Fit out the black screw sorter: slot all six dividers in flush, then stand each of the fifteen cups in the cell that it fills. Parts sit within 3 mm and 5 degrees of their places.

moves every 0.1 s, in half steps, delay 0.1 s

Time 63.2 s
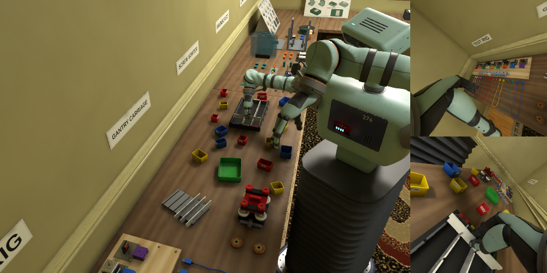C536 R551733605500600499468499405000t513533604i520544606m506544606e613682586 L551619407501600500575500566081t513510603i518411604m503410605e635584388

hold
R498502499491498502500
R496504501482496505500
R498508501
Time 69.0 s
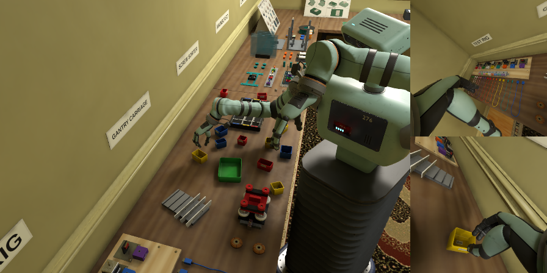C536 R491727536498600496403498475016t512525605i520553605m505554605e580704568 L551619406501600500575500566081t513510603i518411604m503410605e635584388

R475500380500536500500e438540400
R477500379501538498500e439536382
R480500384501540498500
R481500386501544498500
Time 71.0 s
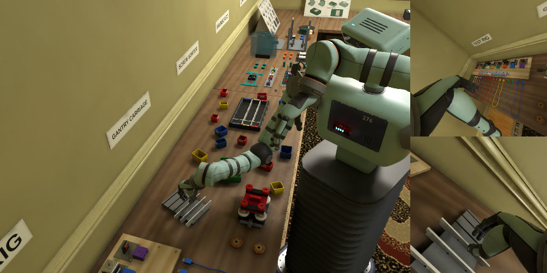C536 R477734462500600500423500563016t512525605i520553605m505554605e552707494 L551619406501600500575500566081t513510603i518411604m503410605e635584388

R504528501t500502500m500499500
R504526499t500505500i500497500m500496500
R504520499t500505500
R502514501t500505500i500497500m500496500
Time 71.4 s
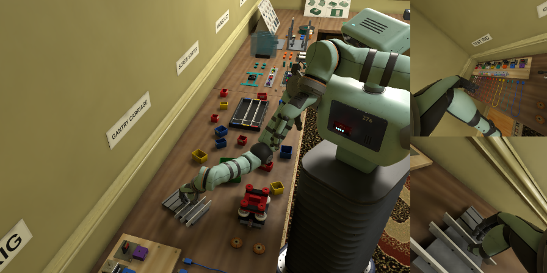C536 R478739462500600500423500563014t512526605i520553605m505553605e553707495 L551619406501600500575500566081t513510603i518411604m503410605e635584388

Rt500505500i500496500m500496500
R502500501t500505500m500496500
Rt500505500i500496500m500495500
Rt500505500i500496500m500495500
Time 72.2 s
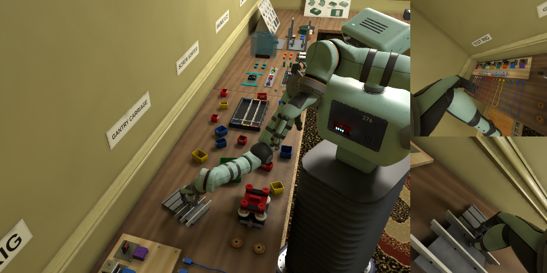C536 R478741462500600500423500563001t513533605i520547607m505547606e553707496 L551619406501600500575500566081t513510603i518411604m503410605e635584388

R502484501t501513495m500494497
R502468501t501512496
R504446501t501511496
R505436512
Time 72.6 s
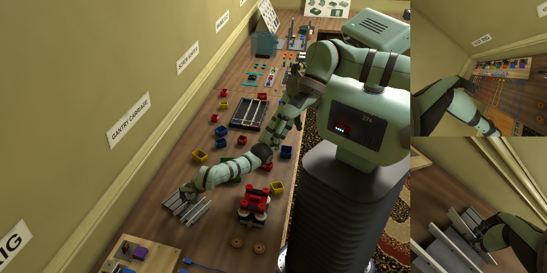C536 R478737462500600500423500563000t513535604i520546605m506546605e553707495 L551619406501600500575500566081t513510603i518411604m503410605e635584388

R504446537500506500500e498498499
R506464564502514499500e502506513
R509484597502518499500
R510498615500522500500
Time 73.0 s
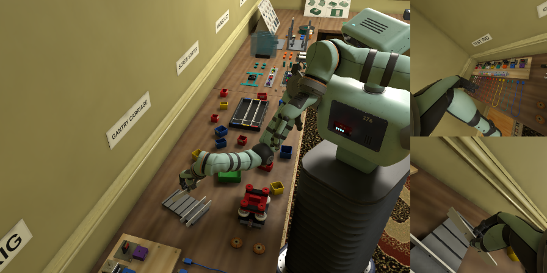C536 R478725469500600500426500567000t513535605i520547605m506546605e554708495 L551619406501600500575500566081t513510603i518411604m503410605e635584388

R511502618500522500500
R512504616502522501500
R512504620502524501500e509514548
R514504623502524499500e506512552
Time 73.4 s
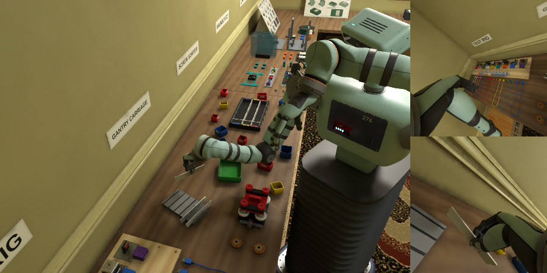C536 R480725495500600499438501578000t513535605i520547605m506546605e558713504 L551619407501600500575500566081t513510603i518411604m503410605e635584388

R516504623502524499500e507510548
R523504621502522501500e513510548
R534502618502520501500e521512550
R543502617502518501500e525512549
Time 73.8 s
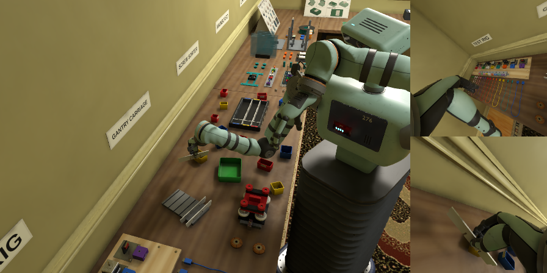C536 R484725522500600500452500588000t513535605i520547605m506546605e561716516 L550619406501600500575500566081t513510603i518411604m503410605e635584388

R548502614502518501500e530510548
R550500613500518500500e530506548
R552500615501518498500e529504550
R552502615502518499500e530502553
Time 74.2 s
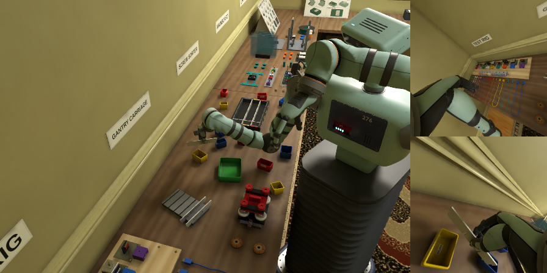C536 R494725548500600499465501594000t513535605i520547605m506546605e568718527 L551619406501600500575500566081t513510603i518411604m503410605e635584388

R552502613502516501500e530498555
R552502613502516501500e529496557
R552502613502518501500e529490558
R553502611500518500500e529486557
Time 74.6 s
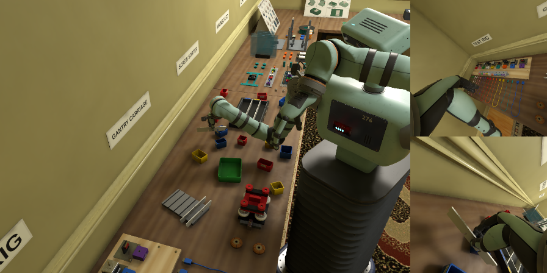C536 R505726574500600500477500597000t513535605i520547605m506546605e575718540 L551619406501600500575500566081t513510603i518411604m503410605e635584388

R555502612500518500500e529484557
R560502607502518499500e532484553
R571502598502520499500e539486545
R580500590502520501500e544486536
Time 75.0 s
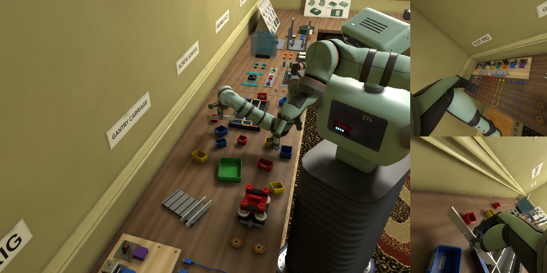C536 R517726598500600500491500600000t513535605i520547605m506546605e583715552 L551619407501600500575500566081t513510603i518411604m503410605e635584388

R582502583502520501500e543488529
R585502579502522501500t502510496m499493497e543486529
R589502580500524500500e543484531
R590502583500522500500e541480531
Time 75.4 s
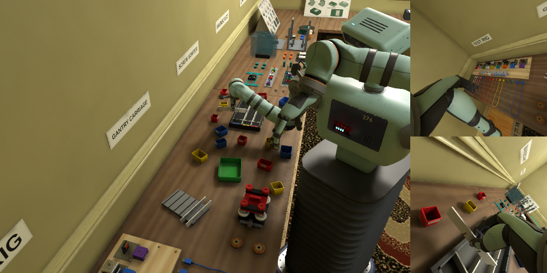C536 R535726618500600500507500600000t513535604i520547605m506546605e593712559 L551619406501600500575500566081t513510603i518411604m503410605e635584388

R592504585502522499500e540476533
R587506580502522499500e537474532
R572512567500520500500e530476526
R552520549500514500500
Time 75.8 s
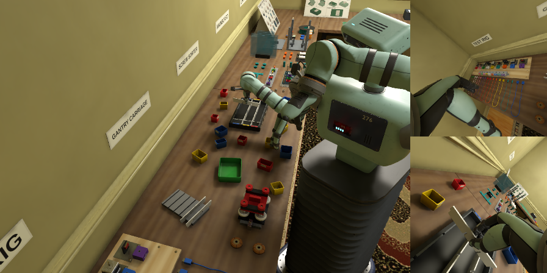C536 R554727636501600500525500597000t514535604i520547605m506545605e602707566 L551619407501600500575500566081t513510603i518411604m503410605e635584388

R530522526502506501500
R512518508502502501500
hold
hold
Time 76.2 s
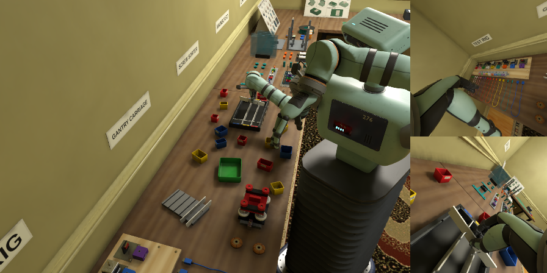C536 R562731643500600500531500595000t514535604i520547605m506545605e606704569 L551619407501600500575500566081t513510603i518411604m503410605e635584388

hold
hold
R504512499497492491500
R506520500494486484500
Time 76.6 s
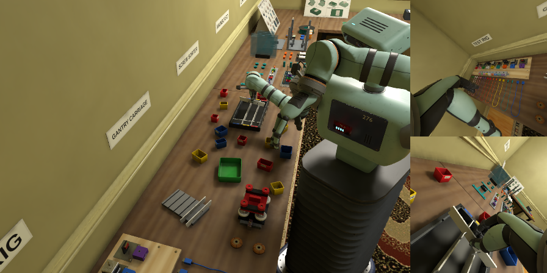C536 R562732643501600500530500595000t514535604i520547605m506545605e606704568 L551619407501600500575500566081t513510603i518411604m503410605e635584388

R506518500497490491500
R504514499499496498500
R502510499
R502508499
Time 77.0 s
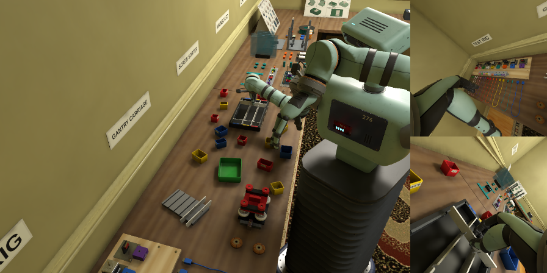C536 R563735643508600498524500597000t514535604i520547605m506545605e607703569 L551619407501600500575500566081t513510603i518411604m503410605e635584388

R502510499500500500500
R502512499
hold
R500502500500500500500
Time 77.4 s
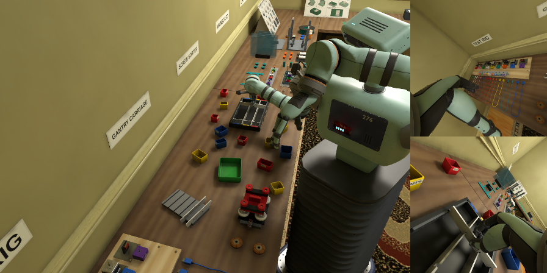C536 R563737643508600498524500597000t514535604i520547605m506545605e607704569 L551619407501600500575500566081t513510603i518411604m503410605e635584388

hold
hold
R502502499
R503504497
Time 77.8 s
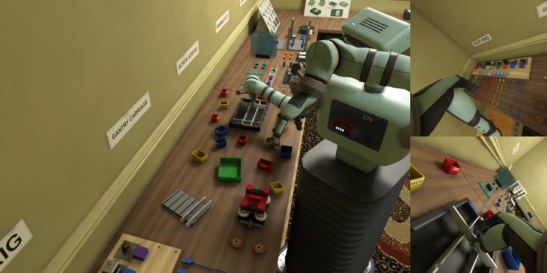C536 R563737643509600498524500597000t514535604i520547605m506545605e606704569 L551619407501600500575500566081t513510603i518411604m503410605e635584388

R502506499500498500500
R504506501
R504504501
R502504499
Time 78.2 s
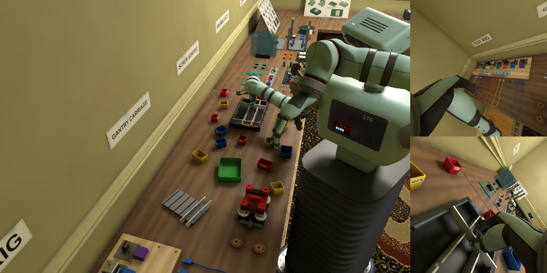C536 R563738643509600498523500597000t514535604i520547605m506545605e607704569 L551619407501600500575500566081t513510603i518411604m503410605e635584388

R502506499
R502506501498502499500
R502506501499500498500
R500506500499498496500
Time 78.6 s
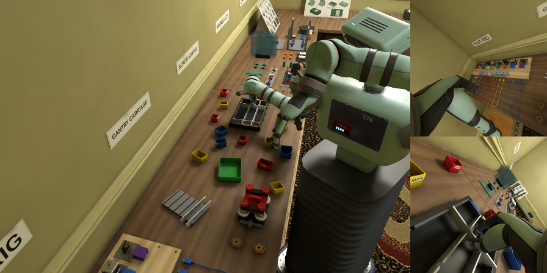C536 R563739643509600497524501597000t514535604i520546605m506545605e607704569 L551619406501600500575500566081t513510603i518411604m503410605e635584388

hold
Rt500511496m499495497
R502500499
hold
hold
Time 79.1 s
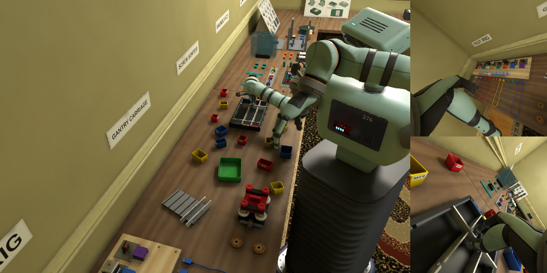C536 R563739643511599497523501597000t513535604i520547605m505545605e606704569 L551619407501600500575500566081t513510603i518411604m503410605e635584388

R502504501
R502508501t500508498i499496499m500496499
R502508499t500503499i500499499m500499499
R502508499t500499500i500501500m500501500
Rt500499500i500501500m500501500
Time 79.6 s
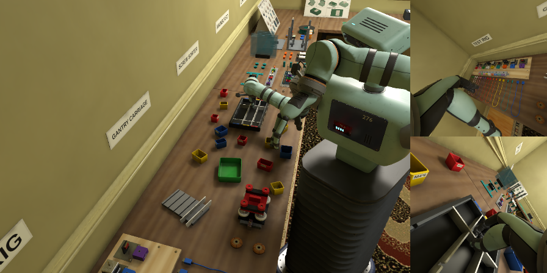C536 R563740643511599497523501597000t513534605i521547605m506546605e606704569 L551619406501600500575500566081t513510603i518411604m503410605e635584388

Rt500498500i500502500m500502500
R502502501t500498500i500503500m500502500
Rt500493500i500506500m500506500
Rt500493500
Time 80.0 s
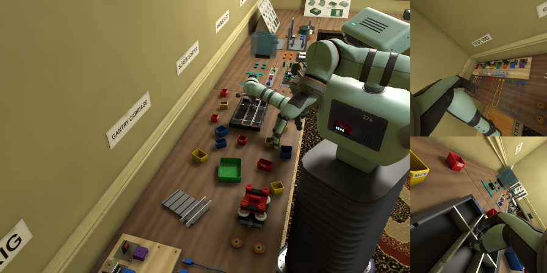C536 R563741643511599497523501597004t513532605i521549605m506548605e606704569 L551619406501600500575500566081t513510603i518411604m503410605e635584388

Ri500502500
Rm500502500e513488512
Ri499500500e524474526
Re526466531
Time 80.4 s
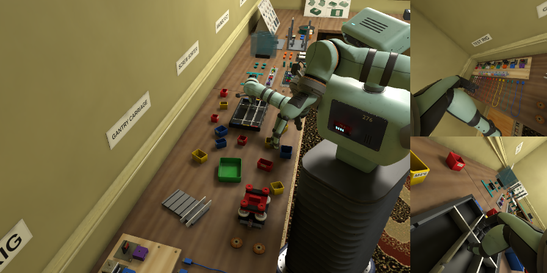C536 R563741643511599497523501597015t513526605i521553605m506553605e607703570 L551619407501600500575500566081t513510603i518411604m503410605e635584388

Re519474522
hold
hold
R502488499
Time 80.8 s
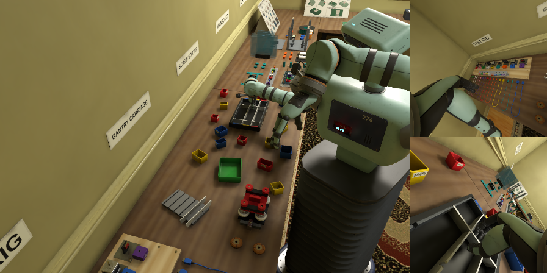C536 R563741643511599497523501597016t513525605i520553605m506554605e611698574 L551619407501600500575500566081t513510603i518411604m503410605e635584388

R502472499
R501456498
R497444495
R481448480499496502500
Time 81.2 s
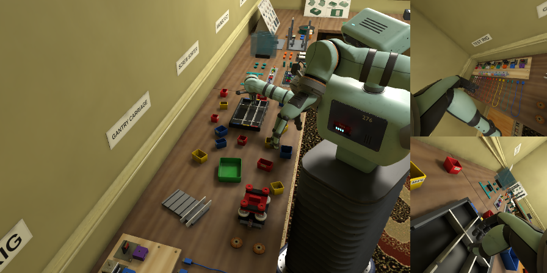C536 R563735643511599497523501597016t513525605i520554605m506554605e612697575 L551619407501600500575500566081t513510603i518411604m503410605e635584388

R461458463498490501500e484504499
R438478442498486501500e473514492
R422494425499482502500
R417500419499480502500
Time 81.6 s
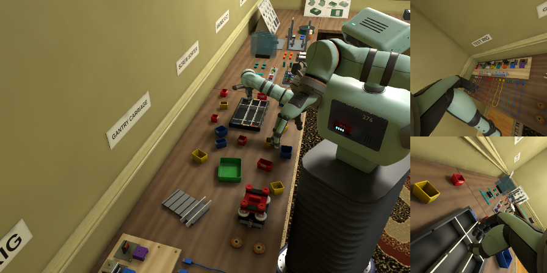C536 R554726635510599497516502599016t513525605i520554605m506554605e608699574 L551619407500600500575500566081t513510603i518411604m503410605e635584388

R419502422498480501500
R417502421497480503500e449520481
R414502418497480503500e447518480
R415500414497480503500e443520475
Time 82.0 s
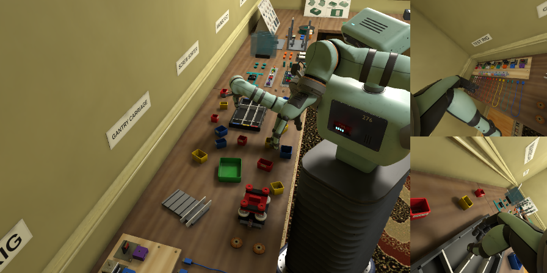C536 R535726617509600498501502600016t513525605i520554605m506554605e598705569 L550619406501600500575500566081t513510603i518411604m503410605e635584388

R420502412499480504500e444520471
R433500409499480504500e450520464
R445500404497484503500e455522455
R451502396498486501500e456524445
